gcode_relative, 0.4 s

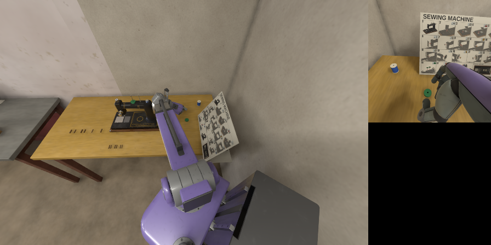R 431 -447 937, 24 -47 -85, -95 -30 -10, 21, tips 16 20 105, 16 76 106, 6 36 86, -8 32 78, -18 32 70. Base. Head -55 52. Camera -1 108 1669, 35 -50 -79, -82 -58 0

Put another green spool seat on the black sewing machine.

G91 G1 X-35.9 Y-28.7 Z-83.4 A-1.1 B3.4 C-0.5 S21.3
